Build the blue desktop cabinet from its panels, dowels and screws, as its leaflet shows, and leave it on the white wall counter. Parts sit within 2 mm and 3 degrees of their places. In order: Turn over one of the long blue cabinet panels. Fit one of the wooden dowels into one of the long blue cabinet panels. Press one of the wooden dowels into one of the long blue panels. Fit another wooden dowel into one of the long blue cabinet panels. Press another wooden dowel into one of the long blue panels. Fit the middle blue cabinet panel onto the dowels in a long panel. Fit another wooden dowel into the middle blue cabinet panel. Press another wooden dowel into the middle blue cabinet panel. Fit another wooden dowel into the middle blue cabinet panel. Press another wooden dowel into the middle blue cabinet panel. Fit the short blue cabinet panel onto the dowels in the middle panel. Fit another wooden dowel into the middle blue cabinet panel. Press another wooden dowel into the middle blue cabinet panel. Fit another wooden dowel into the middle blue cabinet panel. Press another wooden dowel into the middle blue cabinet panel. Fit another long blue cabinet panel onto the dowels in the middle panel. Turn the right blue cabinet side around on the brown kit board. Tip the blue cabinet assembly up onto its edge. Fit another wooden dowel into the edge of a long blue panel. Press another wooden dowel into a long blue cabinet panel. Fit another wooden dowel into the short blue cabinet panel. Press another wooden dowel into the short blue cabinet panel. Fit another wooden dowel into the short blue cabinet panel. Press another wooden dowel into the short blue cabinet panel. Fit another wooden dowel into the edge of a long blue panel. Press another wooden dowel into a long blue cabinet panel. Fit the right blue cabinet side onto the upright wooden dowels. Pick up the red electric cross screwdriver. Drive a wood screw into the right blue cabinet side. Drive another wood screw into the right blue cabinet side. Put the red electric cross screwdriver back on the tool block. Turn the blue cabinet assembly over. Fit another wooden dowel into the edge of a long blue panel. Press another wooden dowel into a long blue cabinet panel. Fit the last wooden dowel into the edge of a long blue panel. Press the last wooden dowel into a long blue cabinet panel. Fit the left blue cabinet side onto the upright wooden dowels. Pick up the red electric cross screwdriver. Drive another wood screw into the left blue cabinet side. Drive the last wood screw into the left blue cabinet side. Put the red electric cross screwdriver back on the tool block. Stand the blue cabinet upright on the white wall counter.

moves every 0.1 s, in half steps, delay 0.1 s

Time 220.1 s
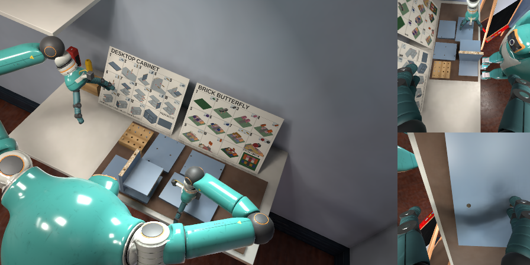C554 R528811383496600493544508589126t500413638i512587639m488587639e578731333 L440724435553582477460500408126t500589636i512412638m488412638e342700425

R495506488m500499501
R493506483m500498502
R491504481i500496502m500496502
R493504481i500494503m500494503
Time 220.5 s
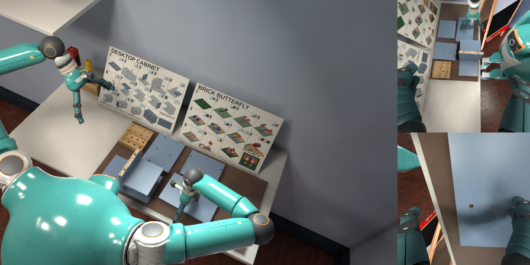C554 R527812381496600493545508589126t500413638i512590637m488590637e578731333 L440724435553582477460500408126t500589636i512412638m488412638e342700425

R495504484i500493504m500494504
R495504488i500493504m500494504
R497504491i500493504m500493504
R498504493495500503500i500492504
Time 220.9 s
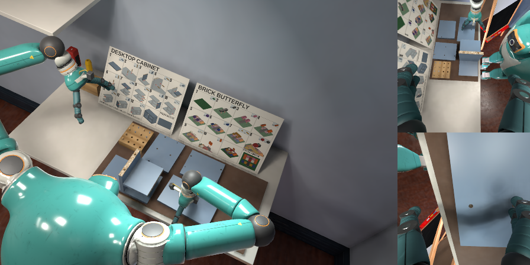C554 R526812378497600493545508589126t500413638i512589638m488589638e578731332 L440724435553582477460500408126t500589636i512412638m488412638e342700425

Rm500492504
Ri500492504m500492504
Rm500492504
R499500496
R501482496i500493504m500492504
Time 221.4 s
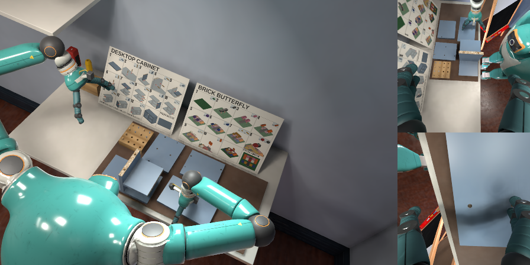C554 R526812378496600493545508589126t500413638i512587639m488587639e578731332 L440724435553582477460500408126t500589636i512412638m488412638e342700425

R511464504
R534454519503500499500i500500501m500499500
R548462527508500496500i500504498m500504498
R552482529508500494500i500505497m500506497
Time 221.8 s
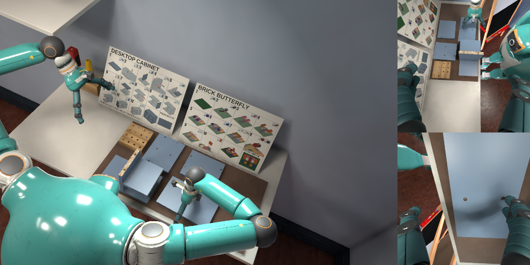C554 R529805380496600493545508589126t500413638i512581642m488580642e579726329 L440724435553582477460500408126t500589636i512412638m488412638e342700425

R543504524508500496500
R523520513
R507526504
R500520500
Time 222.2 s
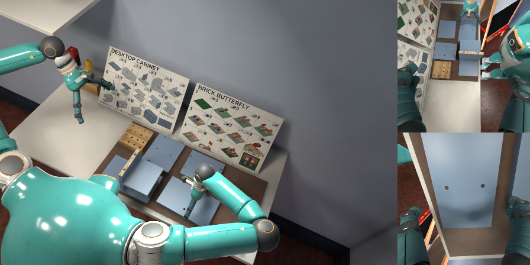C554 R538805385499600498545502589126t500413638i512586639m488586639e579726327 L440724435553582477460500408126t500589636i512412638m488412638e342700425

R501512498
R500506500
hold
hold
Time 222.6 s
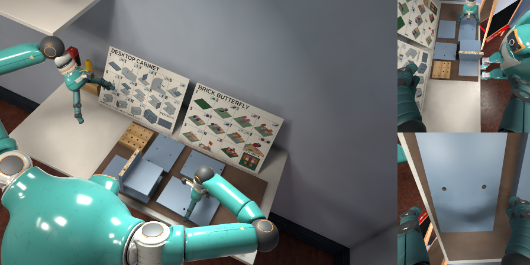C554 R538808385499600498545502589126t500413638i512586639m488586639e579727327 L440724435553582477460500408126t500589636i512412638m488412638e342700425

R500514500503500499500
R500526500503500497500
R500532500
R499530502
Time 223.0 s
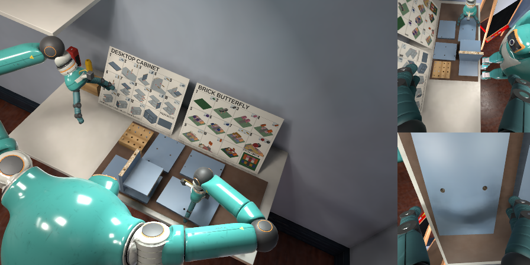C554 R538811385500600499545501589126t500413638i512586639m488586639e579728327 L440724435553582477460500408126t500589636i512412638m488412638e342700425

R500524500
R500518500
hold
R500502500
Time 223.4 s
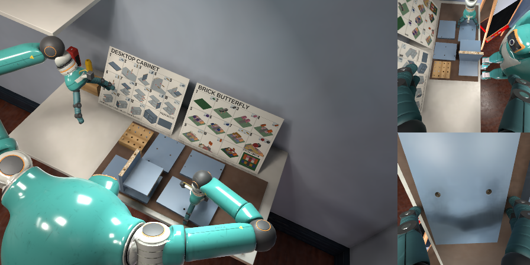C554 R538816385500600499545500589126t500413638i512586639m488586639e579731328 L440724435553582477460500408126t500589636i512412638m488412638e342700425

Rt500505504i500496503m500496503
Rt500513507i500488507m500488507
Rt500514507i500488507m500488507
Rt500514504i500488505m500488505
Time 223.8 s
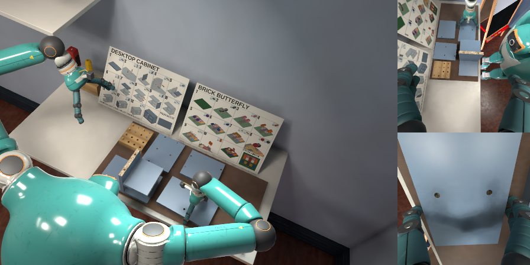C554 R538816385500600499545500589126t500417641i512583642m488582642e579731328 L440724435553582477460500408126t500589636i512412638m488412638e342700425

R501504498t500508502i500492502m500499500
Rt500510504i500490504m500489504
Rt500525508i500479507m500477507
Rt500539508i500469508m500467508
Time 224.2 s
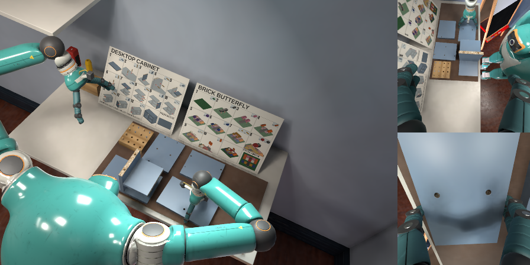C554 R538816385500600500545500589126t500422643i512577644m488578644e579731328 L440724435553582477460500408126t500589636i512412638m488412638e342700425

hold
Rt500545508i500464508m500464508
Rm500463508
hold
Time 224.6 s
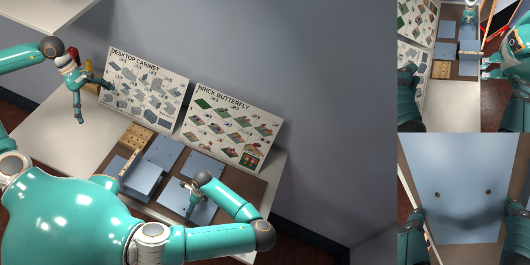C554 R538815385500600499545500589126t500423644i512576645m488576645e579731328 L440724435553582477460500408126t500589636i512412638m488412638e342700425

hold
R501480498502500501500 L520500498492498491500
R499450502503500503500 L542500494483496480500
R492416519506500514500 L562500490474494469500
